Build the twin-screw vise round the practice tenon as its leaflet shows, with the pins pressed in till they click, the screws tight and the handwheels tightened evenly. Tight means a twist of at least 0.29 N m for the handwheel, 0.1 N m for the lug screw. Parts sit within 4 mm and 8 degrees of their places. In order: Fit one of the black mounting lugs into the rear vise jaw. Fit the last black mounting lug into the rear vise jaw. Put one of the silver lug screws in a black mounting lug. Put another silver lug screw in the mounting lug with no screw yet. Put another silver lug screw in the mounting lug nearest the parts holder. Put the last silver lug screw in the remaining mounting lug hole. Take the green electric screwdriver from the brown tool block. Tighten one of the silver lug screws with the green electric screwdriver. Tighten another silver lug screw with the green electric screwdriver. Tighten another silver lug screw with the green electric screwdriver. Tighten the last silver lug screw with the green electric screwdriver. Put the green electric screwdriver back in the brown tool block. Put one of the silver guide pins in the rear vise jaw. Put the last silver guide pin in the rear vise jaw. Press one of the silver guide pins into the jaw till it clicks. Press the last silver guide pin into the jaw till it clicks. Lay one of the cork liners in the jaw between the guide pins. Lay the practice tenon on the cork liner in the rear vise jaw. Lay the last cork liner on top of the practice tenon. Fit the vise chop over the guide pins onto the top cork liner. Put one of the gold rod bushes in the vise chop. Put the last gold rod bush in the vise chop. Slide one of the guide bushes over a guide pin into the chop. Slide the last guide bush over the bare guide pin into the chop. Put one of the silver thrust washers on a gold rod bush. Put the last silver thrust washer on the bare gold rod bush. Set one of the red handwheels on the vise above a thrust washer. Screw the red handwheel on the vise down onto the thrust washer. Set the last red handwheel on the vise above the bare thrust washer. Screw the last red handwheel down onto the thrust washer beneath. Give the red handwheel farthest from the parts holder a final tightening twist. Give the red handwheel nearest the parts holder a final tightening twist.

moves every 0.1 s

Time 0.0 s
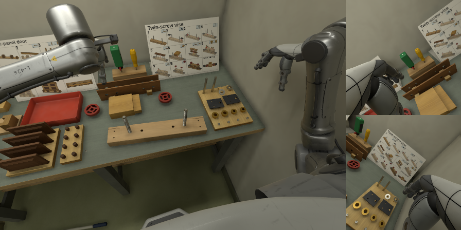C554 R581601368500600500471500596103t509490633i525612635m507613635r489613631e602622297 L434600376500600500529500404104t509510633i525388635m507387635r489387631e373567294 E483554

R499499498 L499499498
E509499
E531498
E563495
E598493
E627491
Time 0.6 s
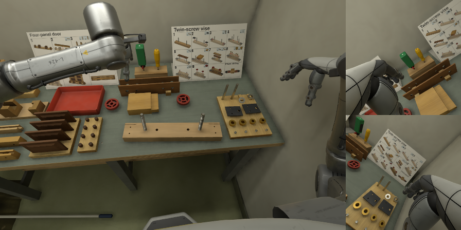C553 R599601355500600500485500599103t509490633i525612635m507613635r489613631e610622282 L454600383500600500515500401104t509510633i525388635m507387635r489387631e383567311 E491553

E646489
R499498499 L499499499 E652489
E645489
E626491
E595493
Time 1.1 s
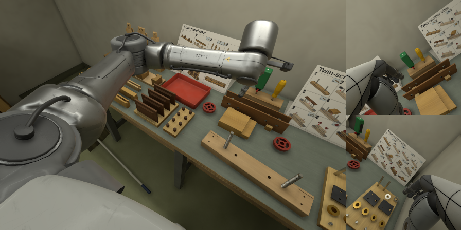C550 R654602254500600500555500584103t509490633i525612635m507613635r489613631e613623193 L565601372500600500445500416104t509510633i525388635m507387635r489387631e463568366 E533550

E559496
hold
hold
hold
hold
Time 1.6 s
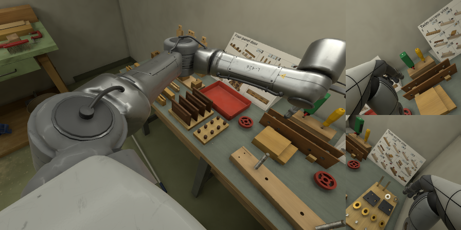C549 R653602211500600500575500566103t509490633i525612635m507613635r489613631e598623163 L599601348500600500425500434104t509510633i525388635m507387635r489387631e500568370 E549549

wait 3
Rr500499500
Rr499479500
Ri501500500r499445485
Rr500436458
Rr501455444
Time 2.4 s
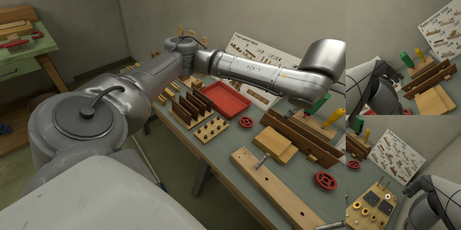C549 R653602211500600500575500566103t509490633i526612635m507613635r488559616e598623163 L599601348500600500425500434104t509510633i525388635m507387635r489387631e500568370 E549549

Rr502484457
Rr501498480
Rr501500494
Rr500500498 B500501500
B501508500
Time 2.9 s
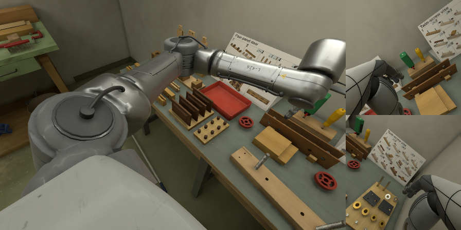C549 R653602211500600500575500566103t509490633i526612635m507613635r489543572e598623163 L599601348500600500425500434104t509510633i525388635m507387635r489387631e500568370 E549549

Rr500500499 B503522500
B504538500
B506550500
B507557500
B507558499
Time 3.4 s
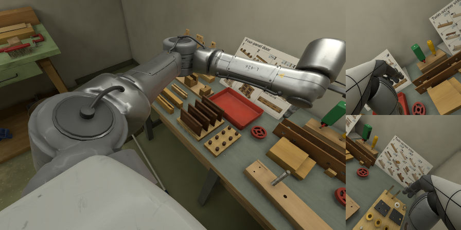C549 R653602212500600500575500566103t509490633i526612635m507613635r489543571e598623163 L599601349500600500425500434104t509510633i525388635m507387635r489387631e499568370 E549549

B506554499
B505545500
B504531500
B502516500
B500511494
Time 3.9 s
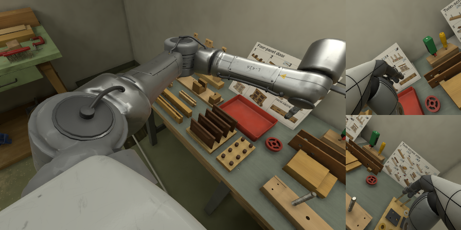C549 R654602210500600499575500566103t509490633i526612635m507613635r489543571e599623161 L599601348500600500425500434104t509510633i525388635m507387635r489387631e501568368 E549549

B500520483
B501536468
B502550458
B502557452
B502559450
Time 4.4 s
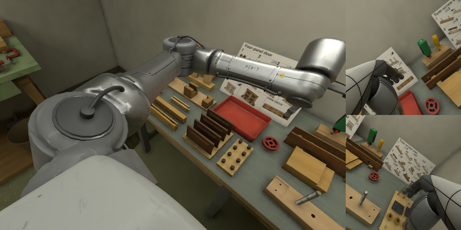C549 R653602212500600500575500566103t509490633i526612635m507613635r489543571e598623164 L598601349500600500425500434104t509510633i525388635m507387635r489387631e499568371 E549549

B502555453
B502547460
B501533471
B501516485
hold
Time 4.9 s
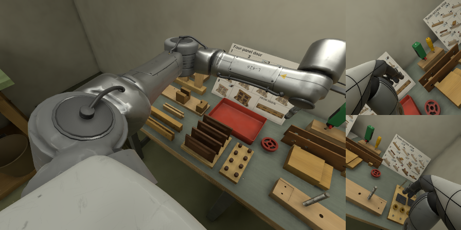C549 R654602211500600500575500566103t509490633i526612635m507613635r489543571e599623161 L600601348500600500425500434104t509510633i525388635m507387635r489387631e501568368 E549549

hold
hold
hold
hold
hold
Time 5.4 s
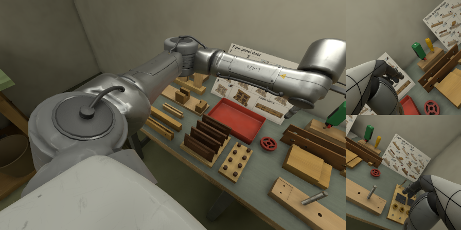C549 R653602211500600500575500566103t509490633i526612635m507613635r489543571e598623163 L599601348500600500425500434104t509510633i525388635m507387635r489387631e500568370 E549549

hold
hold
hold
hold
E496499
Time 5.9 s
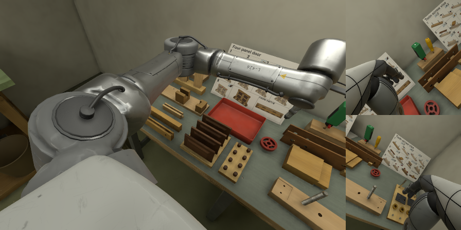C549 R653602211500600500575500566103t509490633i526612635m507613635r489543571e598623163 L599601348500600500425500434104t509510633i525388635m507387635r489387631e500568370 E549549

E480497
E453494
E421491
E390487
E364484
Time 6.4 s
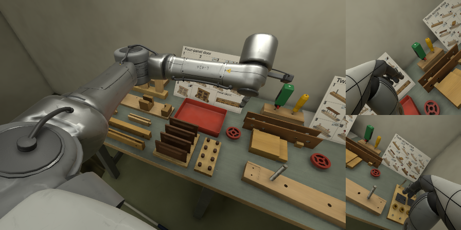C547 R652603262500600500550500587103t509490633i526612635m507613635r489543571e615624199 L556602375500600500450500413104t509510633i525388635m507387635r489387631e456569363 E530546

E345481
E334480
E333480
E342481
E359483
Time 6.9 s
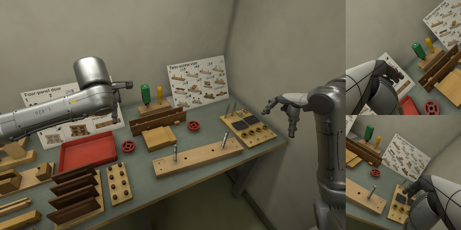C541 R578605367500600500469500595103t509490633i526612635m507613635r489543571e601625297 L431604372500600500531500405104t509510633i525388635m507387635r489387631e372570289 E482541

E385486
E416490
hold
hold
hold
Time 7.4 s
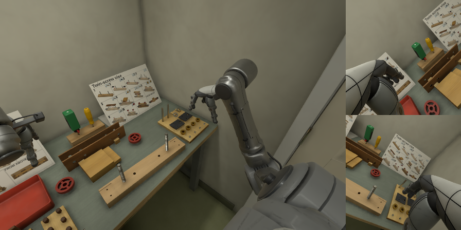C539 R526606387500600500438500578103t509490633i526612635m507613635r489543571e571626329 L386605340500600500562500422104t509510633i525388635m507387635r489387631e359571242 E462538

hold
hold
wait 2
R497500507t501504501i500498501m500498500e507494504
R494502516500499500500t501507501i500494501m500494500e516487506
R491508527500498500500t502510500i500491500m500491500e525479508
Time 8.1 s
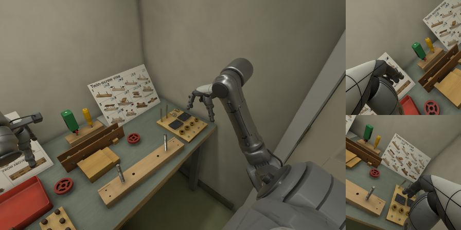C538 R523606391500600499437501577099t509494634i526609636m506610635r489543571e574624331 L385605339500600500563500422104t509510633i525388635m507387635r489387631e359571241 E461538

R488514535t502510500i500492499m500490500e526475510
R486520543501498500500t502510500m500490500e512481513
R484522548501497501500t501505500i500495499m500489500
R482523549501497501500t501504500i500495500m500495500
R482522550502498501500t501504500i500494500m500495500
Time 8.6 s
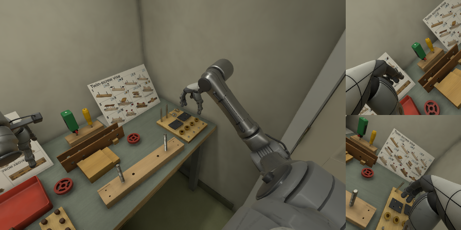C539 R517615410501600498433502575075t511506634i526599635m506596635r489543571e576615339 L385604339500600500563500422104t509510633i525388635m507387635r489387631e359571241 E461538

R483522549502498501500t501504500i500494500m500497500
R484522549502498501500t500508500m500495499r500500499
R484522549502497500500t500501500i500498500m500499500r500501500
R483523549i500499500r500500501
R484526545502498500500r500500501
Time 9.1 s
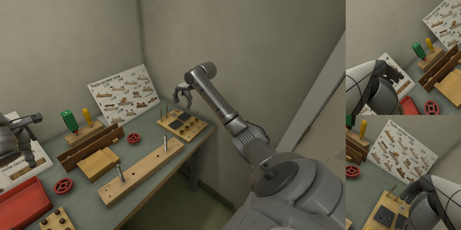C539 R507628438501600498430502571064t512511634i526592635m506592635r489544571e562608350 L385604339500600500563500422104t509510633i525388635m507387635r489387631e359571241 E461538

R486531538502498501500t500499500
R491538523
R497541508
R500539499
R500533497
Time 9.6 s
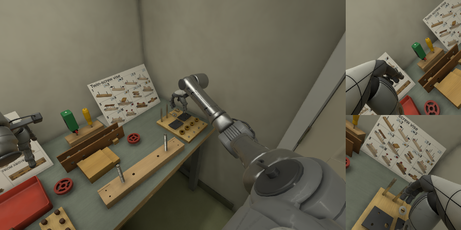C539 R504647449500600499428501570065t512510634i526592635m506592635r489543572e552608352 L385604339500600500563500422104t509510633i525388635m507387635r489387631e359571240 E461538

R500526497
R499518498
R500509499
hold
hold
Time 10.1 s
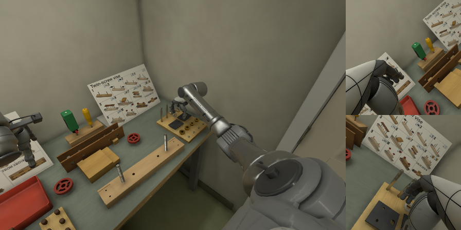C539 R504656449500600499429500570065t512510634i526592635m506592635r489543572e551611350 L385605339500600500563500422104t509510633i525388635m507387635r489387631e359571240 E461538

hold
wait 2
R500497497
hold
hold
R500498498
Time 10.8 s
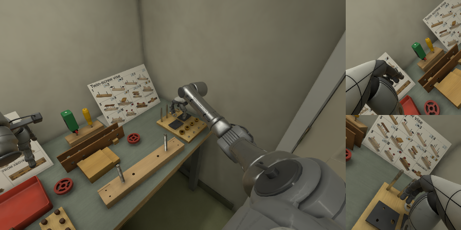C539 R504655449500600500429500570065t512510634i526592635m506592635r489543572e551611350 L385604339500600500563500422104t509510633i525388635m507387635r489387631e359571240 E461538

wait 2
R499505498
R499512498
R498519498
R498522499501500499500
R499521499
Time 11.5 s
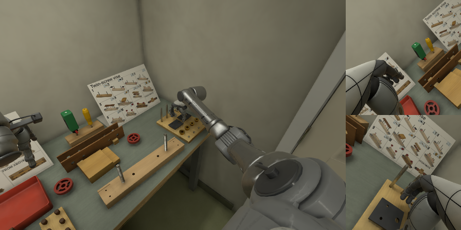C539 R503663449500600500429500570065t512510634i526592635m506592635r489543572e549612350 L385604339500600500563500422104t509510633i525388635m507387635r489387631e359571240 E461538

R500519499
R500517498
R499514498
R500508498
R500502498
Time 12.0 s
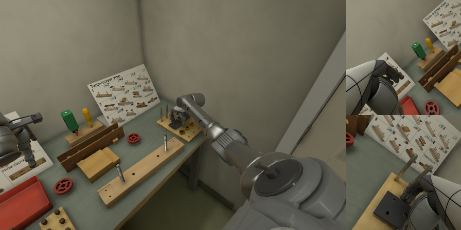C539 R503671449500600500429500570065t512510634i526592635m506592635r489543572e547613349 L385604339500600500563500422104t509510633i525388635m507387635r489387631e359571240 E461538

hold
hold
Rt500501500i500498500m500499500
Rt501505500i500495500m500495500
Ri500494500
Rt501505500i500495500m500495500
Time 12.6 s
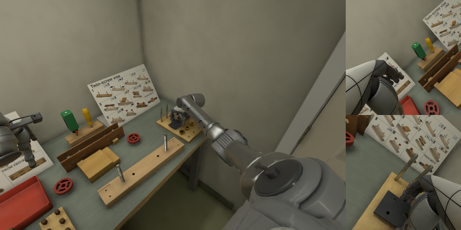C539 R503672449500600500429500570058t512513634i526588635m506588635r489543572e547614349 L385604339500600500563500422104t509510633i525388635m507387635r489387631e359571240 E461538

Rt500499500i500501500m500495500
Rt500502500i500499500m500499500
Rt500510499i500496500m500497499r500500498
Rt501517498i499492499m500494498r500500497
Rt501518498i499491499m500492498r500500497
Rt501518498i499490499m500491498r500500497
Rt501518498r500500497
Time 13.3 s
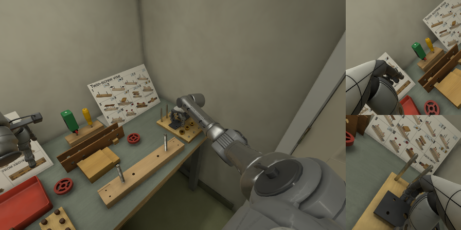C539 R503672449500600500429500570055t513515634i525586635m506586635r489543569e547614349 L385604339500600500563500422104t509510633i525388635m507387635r489387631e359571240 E461538

Rt501518497r500500497
Rt501518497r500500497
Rt501518497r500501497
R500492498t501518498r500501497
R500484498t501518498r500501497
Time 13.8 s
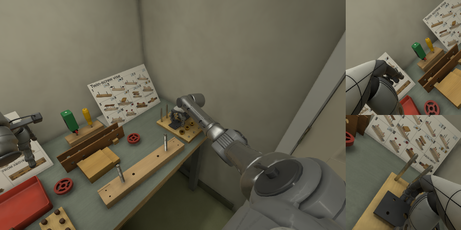C539 R503671449500600500429500570055t513515634i526586635m507586635r489544563e547614349 L385605339500600500563500422104t509510633i525388635m507387635r489387631e359571240 E461538

R500475498t501518498
R500469498t501518498r500501498
R500460497t501518497
R500452496t501518497r499502499
R500450486501500499500t501518497
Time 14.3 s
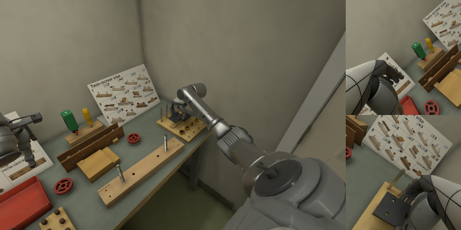C539 R503654448501600501429500570055t513515634i526586635m507586635r489546561e552611350 L385604339500600500563500422104t509510633i525388635m507387635r489387631e359571240 E461538

R500455472502500498500t501518498
R501468457503501496500t501518498e521517481
R501483447504501495500t501518498
R501494442504501495500t501518497
R501498442504501495500t501518497
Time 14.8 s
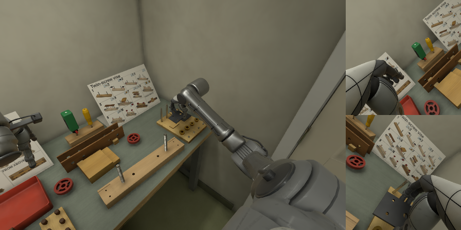C539 R504641428507599508430499571055t513515634i526586635m507586635r488547560e564620339 L385605339500600500563500422104t509510633i525388635m507387635r489387631e359571241 E461538

R500505448503501496500t501518497
R500514457502500496500t501518498
R500522472501500497500t501518498
R500527486t501518498
R500524495t501518497m500492499
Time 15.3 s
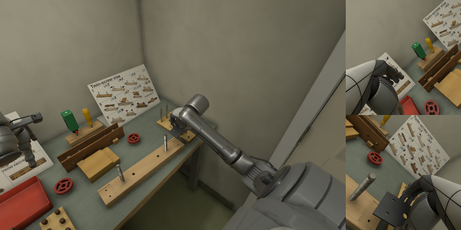C538 R504649411513598513431499572055t513515634i526586635m507586635r488547560e570629326 L385605339500600500563500422104t509510633i525388635m507387635r489387631e359571241 E461538

R500519498t501518497
R500510498t501518497
Rt500518498
Rt500518498
Rt500518498
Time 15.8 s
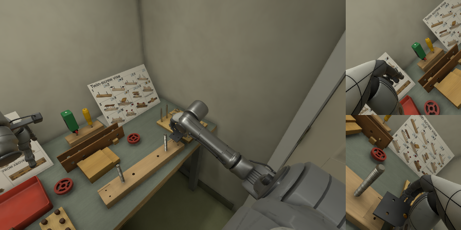C539 R505654411513598512430500572055t513515634i526586635m507586635r488547560e570631324 L385605339500600500563500422104t509510633i525388635m507387635r489387631e359571241 E461538

R500499499t500518497
R500504499499500501500t500518497
R500510499499500502500t500518497
R501515499498500503500t500518497
R501517499498500503500t500518497
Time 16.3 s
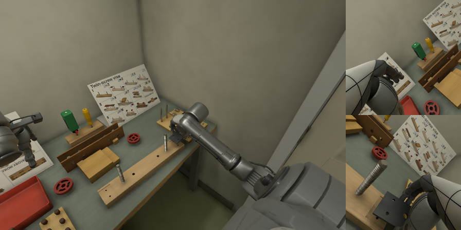C539 R505658411511599511430500572055t513515634i526586635m507586635r488547560e570632323 L385605339500600500563500422104t509510633i525388635m507387635r489387631e359571241 E461538

R501516499498500503500t500518497
R500513498499500502500t500518497
R500507498t500518498
Rt500518498
R500498499t500518498
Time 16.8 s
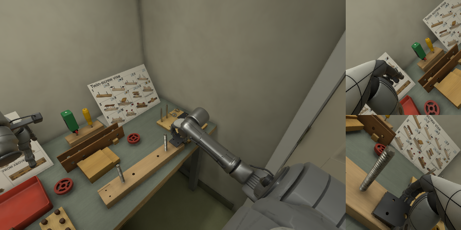C539 R505665411508599509430499572055t513515634i526586635m507586635r488547560e570633321 L385605339500600500563500422104t509510633i525388635m507387635r489387631e359571241 E461538

Rt500518497
Rt500518497
R500499499499500501500t500518497
R500501499t500518497
R500503499t500518497
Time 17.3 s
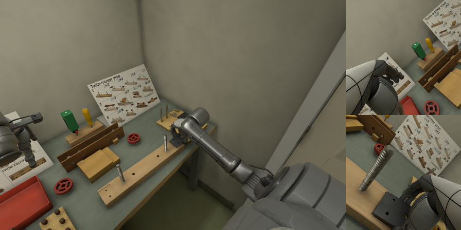C539 R505666411507599508430499572055t513515634i526586635m507586635r488547560e570633321 L385605339500600500563500422104t509510633i525388635m507387635r489387631e359571241 E461538

R499504498499499500500t500518497
Rt500518498
R498499498t500518498
Rt500518497
Rt500518497
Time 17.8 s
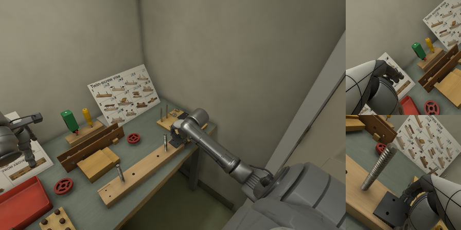C539 R504667411507600507430500571055t513515634i526586635m507586635r488547560e570633321 L385605339500600500563500422104t509510633i525388635m507387635r489387631e359571241 E461538

Rt500518497
Rt500518497
R500499498t500515498i500492499m500493499
Rt500506500i500497500m500497500
Rt500499500i500501500m500501500
hold
Ri500501500m500501500
Rt500500499i500501500m500501500
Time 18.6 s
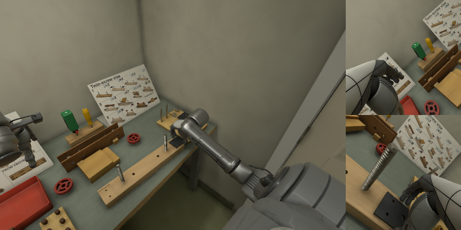C539 R504667411507600507430500571057t513514634i526587635m507588635r488547560e570633321 L385605339500600500563500422104t509510633i525388635m507387635r489387631e359571241 E461538

Rt500498500i500503500m500502500
hold
Ri500503500
Ri500501500r500499503
Rr500499505
Ri500499500r500499506
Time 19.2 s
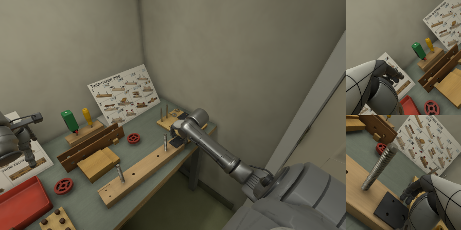C539 R504667411507600507430500571062t512512634i526590635m507589635r488546562e570633321 L385605339500600500563500422104t509510633i525388635m507387635r489387631e359571241 E461538

Rt500501500r501499506
R500498499r501499505
R500495499r501498504
R500492498
R500492498
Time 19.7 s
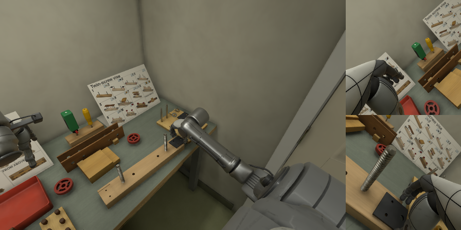C539 R504666411507600507430500571061t512512634i526589635m507589635r490544571e570633321 L385605339500600500563500422104t509510633i525388635m507387635r489387631e359571241 E461538

Rr500500501
hold
hold
R498499498500501501500t500503500i500497500m500497500
R497499497499502501500t501506500i500494500m500494500
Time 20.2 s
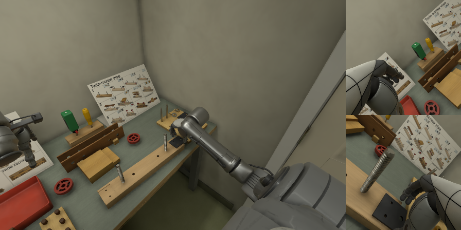C539 R504665410506600506430500572058t513514634i526588635m507588635r490544571e570633321 L385605339500600500563500422104t509510633i525388635m507387635r489387631e359571241 E461538

R497499496499502501500t501509500i500491500m500491500
R497499495499502502500t502511500i500489500m500489500
R497499495499502502500t502510500i500489500m500489500
R497499496499502502500t501509500i500490500m500489500
R497499496499502501500t501507500i500495500m500495500
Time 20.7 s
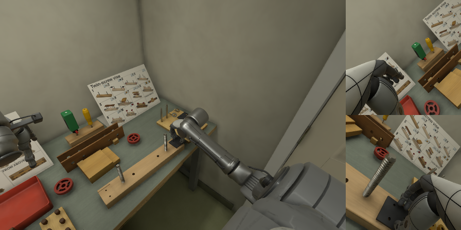C539 R502665409504600504433499574030t515527634i526573635m507573636r490544571e568634320 L385605339500600500563500422104t509510633i525388635m507387635r489387631e359571241 E461538

R497499496499502501500t500502500i500496500m500496500
R496499496498502501500t500503500
R497499496498502502500t500501500m500497500
R497499496t500508498i499496499m500496498r500500498
R497499495499502501500t500501500i500501500m500501500r499500500
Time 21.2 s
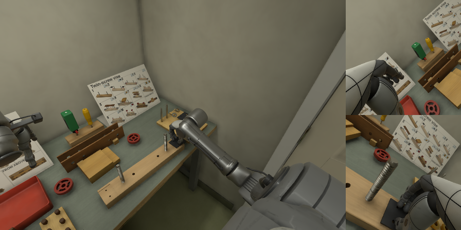C539 R501665407501600501435500576017t516534633i525568635m507567635r490544571e567635319 L385605339500600500563500422104t509510633i525388635m507387635r489387631e359571241 E461538

R497499495499502501500i500501500m500502500
R497499496499502502500r500500501
hold
hold
hold
R500501499
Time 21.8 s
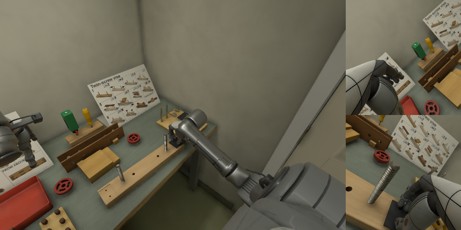C539 R500665406500600500437500578022t515532634i525570635m507570635r489544571e566636318 L385605339500600500563500422104t509510633i525388635m507387635r489387631e359571241 E461538

R500503499
R500503498
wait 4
Rt500499501
hold
hold
hold
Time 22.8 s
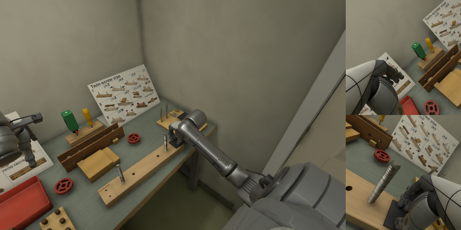C538 R499666406500600500437500578021t515532634i525570635m507570635r489544571e566636319 L385605339500600500563500422104t509510633i525388635m507387635r489387631e359571241 E461538

hold
hold
hold
hold
Rt500498500
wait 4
R500501497
hold
R500501497
R500502497
R500501496
hold
R500501497t499497501
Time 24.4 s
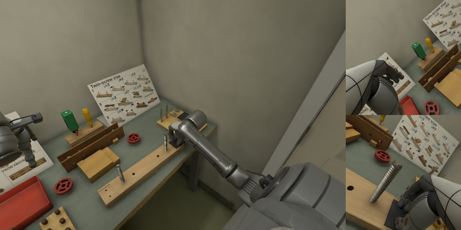C538 R499666406500600500437500578020t516533634i525570635m507570635r489544571e566636318 L385605339500600500563500422104t509510633i525388635m507387635r489387631e359571241 E461538

hold
Rt499496501
hold
Rt499495501
R500497499
R500495498
R500492498t499496501
R500491498t500499500
R500492498t500502499
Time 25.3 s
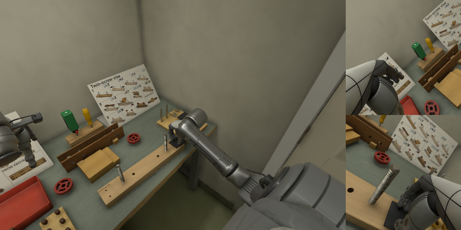C539 R500664405500600500437500578025t515528635i525570635m507570635r489544571e567636318 L385605339500600500563500422104t509510633i525388635m507387635r489387631e359571241 E461538

Rt501504499
R500498499
hold
hold
hold
R500490498
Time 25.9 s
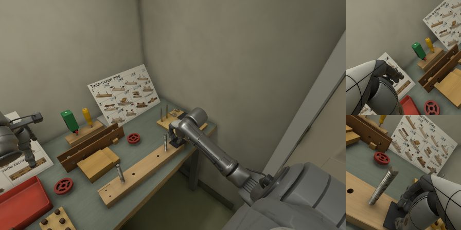C539 R500663405500600500437500578022t515532634i525570635m507570635r489544571e567636319 L385605339500600500563500422104t509510633i525388635m507387635r489387631e359571241 E461538

R500481498t500498500i500502500m500502500
R499470499t499494500i500506500m500506500
R499464499t499491500i500509500m500509500
R500454499t498490500i500511500m500510500
R499448498t498489500i500511500m500511500
